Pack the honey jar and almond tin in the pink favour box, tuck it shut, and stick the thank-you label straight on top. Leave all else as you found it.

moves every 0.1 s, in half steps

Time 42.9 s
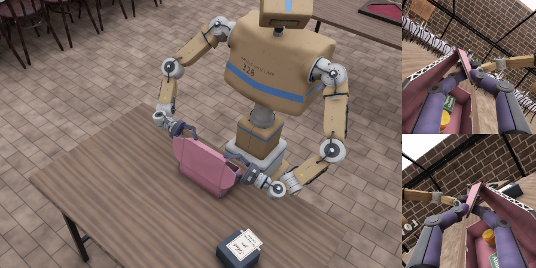C545 R500774515566480428448558437000t500493645i500508646e474750609 L532774488416480551552442563000t500508646i500493646e633750481

R501498502497500503500 L501498502497500503500
R503494503508500494500 L504494502508500494500
R503490503517500486500 L505490503517500486500
R504488505528500477500 L504488505528500477500
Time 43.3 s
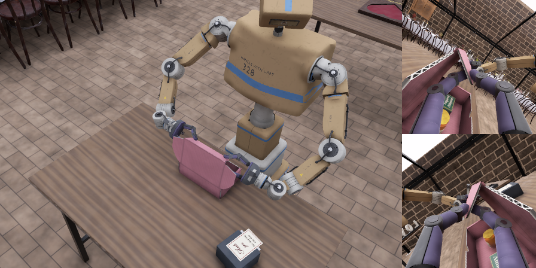C545 R500774515566481427450561438000t500493645i500507645e473749610 L532774488416481550550439561000t500508646i500493646e633749480

R504486507536500471500 L504486505536500471500
R504484507542500466500 L505484506542500466500
R504482507545500463500 L505482506545500463500
R504482507546500465500 L505482503545500463500
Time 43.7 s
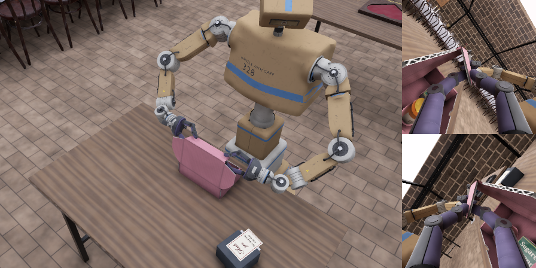C545 R500772515562487423468586460000t500493645i500507645e467743616 L533771489412487545532414540000t500507646i500493646e640744476

R504480505546500465500 L504480502545500463500
R498478501545500463500 L500478500545500463500
R497478500546500462500e481464508 L499476498545500463500
R496476498546500462500e483464504 L499474496545500463500
